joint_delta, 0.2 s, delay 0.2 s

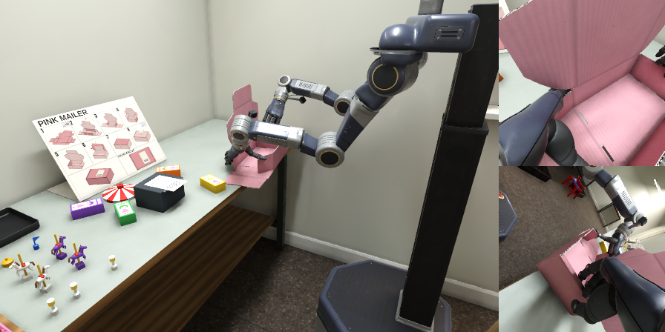R joints 14 53 -16 46 58 -97 -115, 597 -143 863, 29 18 -94, -38 92 6, 18, tips 16 29 124, 25 72 126, 4 53 118, -12 65 122, -28 66 109. L joints -12 36 32 67 20 -86 -9, 568 117 820, -28 -54 -79, -96 16 23, 96, tips 15 37 105, 21 -130 107, 4 -131 108, -13 -130 104, -30 -124 85. Torso joints 573. Base. Camera -23 1152 1324, 45 -79 -41, -87 -49 -2

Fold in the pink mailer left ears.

R494507493472493502485504t500500500i495468487m496542511r500500500l500500500 L500502499497500504497500t499498501i500501500m500500500l500498499 B500500500
